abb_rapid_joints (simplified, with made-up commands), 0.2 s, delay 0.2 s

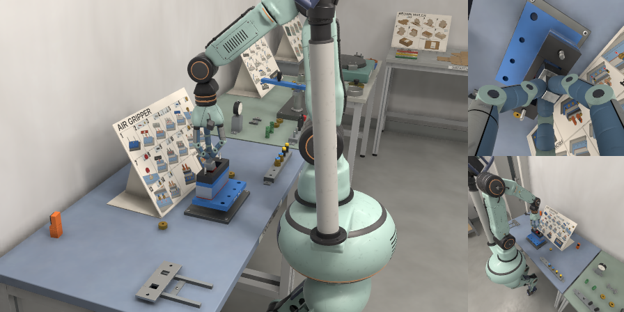R joints -8 -6 130 0 54 10, 283 46 179, -9 0 -100, 100 -2 -9, 6, tips 0 -8 145, 11 5 146, -12 6 146. Torso joints 272. Base. Camera -218 1279 768, 30 -86 -41, -94 -34 3
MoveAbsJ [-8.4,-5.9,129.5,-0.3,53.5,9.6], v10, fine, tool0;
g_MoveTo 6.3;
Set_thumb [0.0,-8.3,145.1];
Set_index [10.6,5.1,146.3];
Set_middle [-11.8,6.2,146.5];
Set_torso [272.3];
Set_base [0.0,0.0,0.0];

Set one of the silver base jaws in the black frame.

MoveAbsJ [-8.1,-5.6,130.4,0.0,51.4,9.6], v30, fine, tool0;
g_MoveTo 0.0;
Set_thumb [0.0,0.4,140.1];
Set_index [-5.9,-0.3,137.2];
Set_middle [6.0,-0.3,136.5];
